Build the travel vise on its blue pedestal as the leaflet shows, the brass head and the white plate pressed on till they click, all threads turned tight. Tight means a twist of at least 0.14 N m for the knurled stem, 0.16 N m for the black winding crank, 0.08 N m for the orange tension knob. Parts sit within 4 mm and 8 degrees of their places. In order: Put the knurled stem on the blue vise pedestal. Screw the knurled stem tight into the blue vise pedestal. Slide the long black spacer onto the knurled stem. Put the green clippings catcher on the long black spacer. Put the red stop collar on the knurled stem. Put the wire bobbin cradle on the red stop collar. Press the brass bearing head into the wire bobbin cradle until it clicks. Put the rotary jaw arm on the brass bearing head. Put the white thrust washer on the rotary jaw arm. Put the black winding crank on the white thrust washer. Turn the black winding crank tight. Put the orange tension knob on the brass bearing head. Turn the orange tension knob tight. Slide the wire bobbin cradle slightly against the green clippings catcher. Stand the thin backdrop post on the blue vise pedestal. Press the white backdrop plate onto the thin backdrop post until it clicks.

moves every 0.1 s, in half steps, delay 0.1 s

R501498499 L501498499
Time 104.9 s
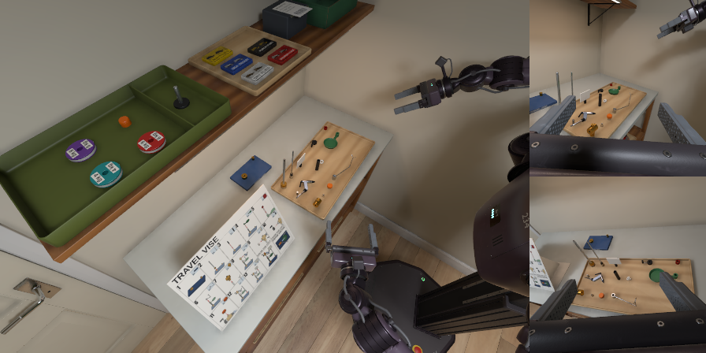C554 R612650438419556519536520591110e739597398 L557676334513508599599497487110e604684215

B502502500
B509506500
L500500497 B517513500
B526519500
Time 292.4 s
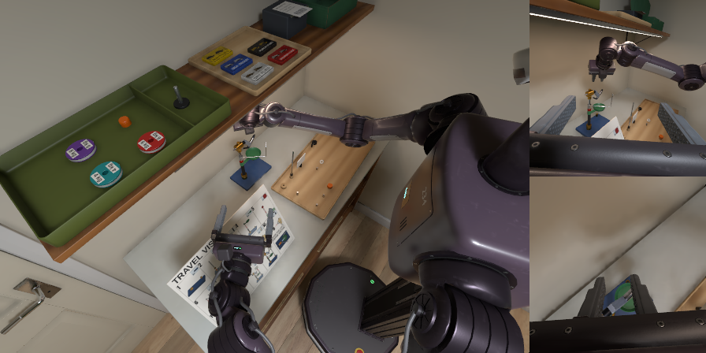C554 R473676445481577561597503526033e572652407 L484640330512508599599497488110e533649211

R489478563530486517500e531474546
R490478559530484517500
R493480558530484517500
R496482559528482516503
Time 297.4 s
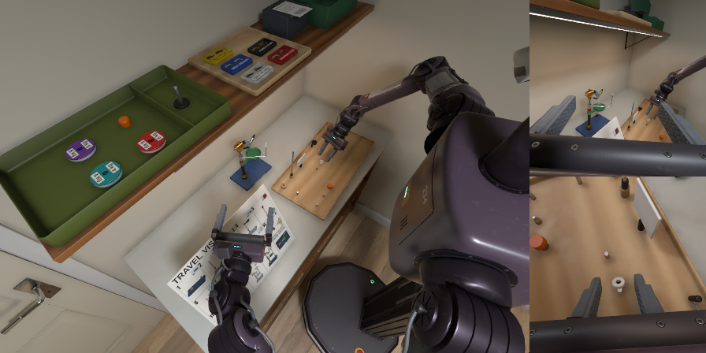C554 R560737447454582466440500580043e630621434 L484640330512508599599497488110e532649211

R491522490500500500500
R496510494
R499502497
R501498498
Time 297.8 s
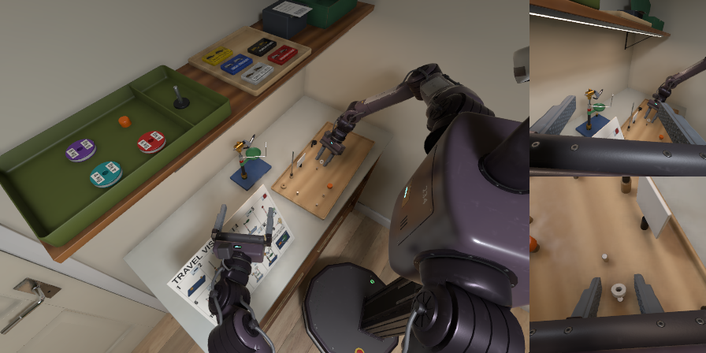C554 R558742445454582465440500580043e628626434 L484640330512508599599497488110e532649211

R501498498500500500460
R501498498500500500460
R502498496500500500460
hold
R501498498500500500470
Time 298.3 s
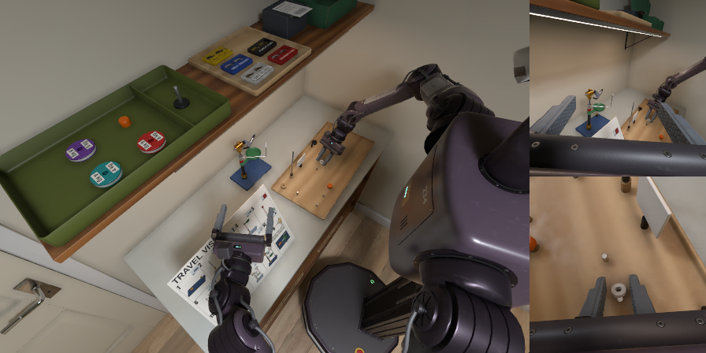C554 R558742445454582465440500580023e628626434 L484640330512508599599497488110e532649211

hold
hold
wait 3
R501480498
R501460498502500501500
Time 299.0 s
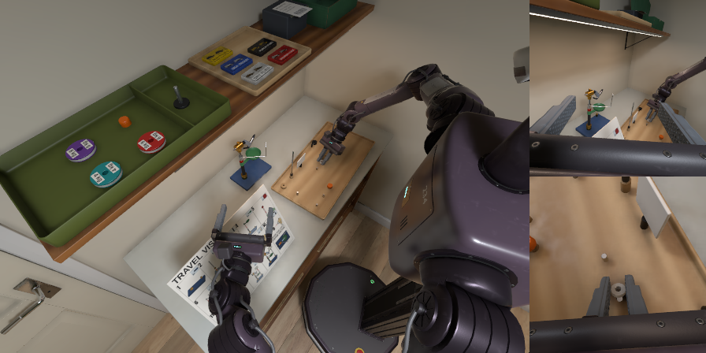C554 R558742446454582465440500580019e628626434 L484640330512508599599497488110e532649211

R503436499
R502418496504502500500
R499406497506502501500
R497400497508502501500
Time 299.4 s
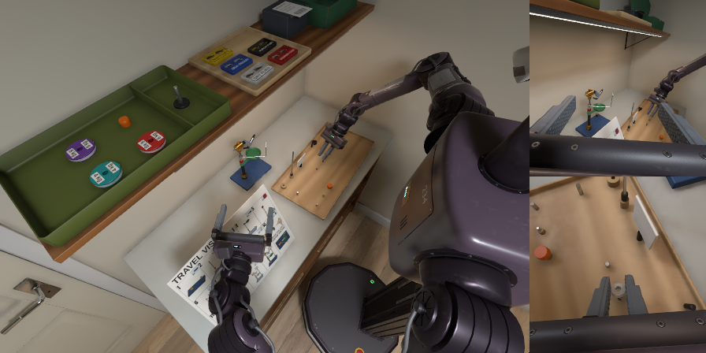C554 R558729446454583467441499581019e633615435 L484640330512508599599497488110e532649211

R496398498509502499500
R496398498509502499500
R489400495509502499500
R477404492511502500500
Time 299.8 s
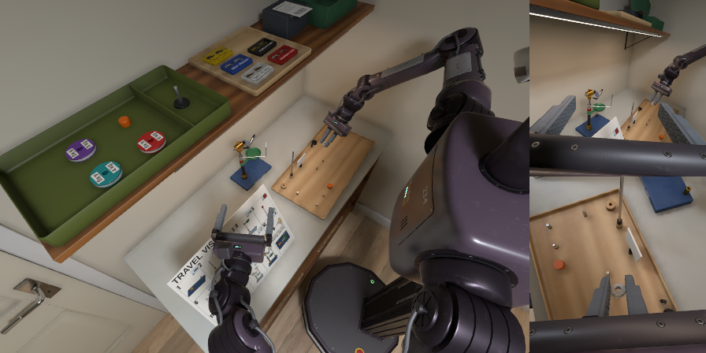C554 R557707446453585474442493581019e640597433 L484640330512508599599497488110e532649211

R456420486517504501500
R435440479522506500500
R418464474524506499500
R408484471524506499500
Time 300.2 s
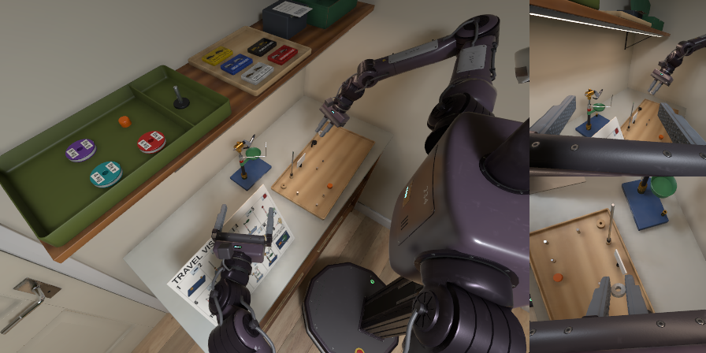C554 R547689443453587487445482581019e643591431 L484640330512508599599497488110e532649211

R406494471524508499500
R406496471526508500500
R409500470526506500500e418602515
R409504470526506500500
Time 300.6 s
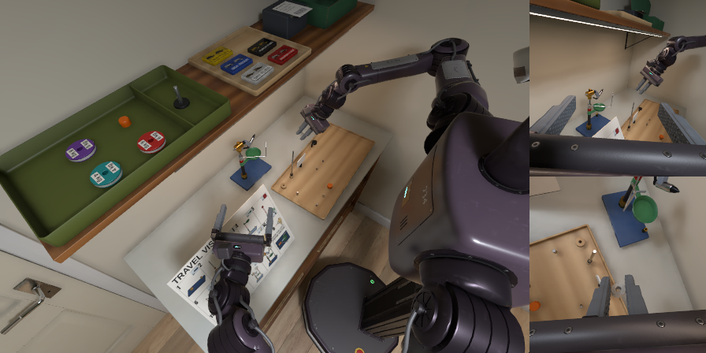C554 R526687437453588506449468580019e632609436 L483640330512508599599497488110e532649211

R410514470526508500500
R418532474526508500500
R441554481524506499500
R470570489520504500500
